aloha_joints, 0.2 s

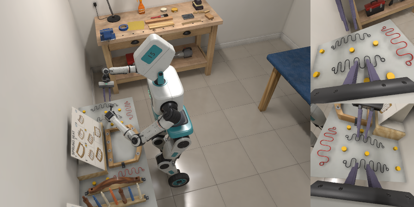R joints 26 52 -14 83 -96 89 -85, 489 -350 67, 15 51 -85, 99 -3 15, 31. L joints 48 1 -61 73 -120 63 -43, 478 -174 33, 7 -62 -78, -98 8 -15, 31. Torso joints 345. Base. Camera 282 1168 1568, -10 -67 -74, -98 20 -6
[0.837, 0.024, -1.071, 1.282, -2.102, 1.105, -0.757, 0.24, 0.455, 0.908, -0.248, 1.452, -1.677, 1.552, -1.478, 0.24, 0.345, 0.000, 0.000, 0.000]

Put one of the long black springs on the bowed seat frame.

[0.834, 0.001, -1.079, 1.241, -2.107, 1.081, -0.772, 0.24, 0.454, 0.908, -0.248, 1.453, -1.677, 1.552, -1.478, 0.24, 0.345, 0.000, 0.000, 0.000]
